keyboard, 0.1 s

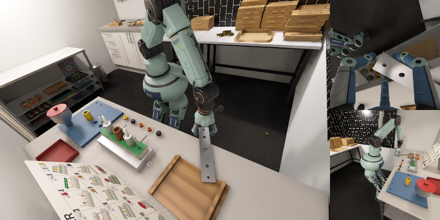R 97 600 500, -1 100 9, -12 9 -99, 45, tips 0 -31 147, 26 15 146, -26 14 146. Base. Camera 1397, -11 65 75, 99 17 0

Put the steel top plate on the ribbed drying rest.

> f3 x7 thumb 0 2 0 index 1 0 0 middle -1 1 0
